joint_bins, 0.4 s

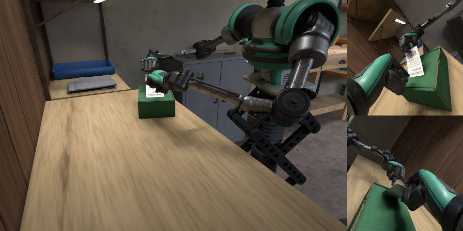R joints 49 48 -48 87 139 -52 -79, 538 -86 985, 12 70 -71, 18 68 71, 0, tips 17 38 106, 20 50 108, 7 45 62, -10 43 56, -22 42 51. L joints 37 35 -37 99 93 -40 -48, 536 4 957, 25 -57 -79, -32 72 -62, 0, tips 21 -43 80, 18 -45 123, 6 -44 74, -10 -40 66, -22 -38 60. Torso joints 275. Base. Camera 642 912 1241, -18 -90 -40, -98 20 -1

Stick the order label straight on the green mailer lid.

122 130 129 121 126 121 121 0 129 128 129 128 128 128 128 128 128 128 128 128 128 128 128 131 115 118 122 115 135 134 0 128 128 128 128 128 128 128 128 128 128 128 128 128 128 128 128 128 128 128
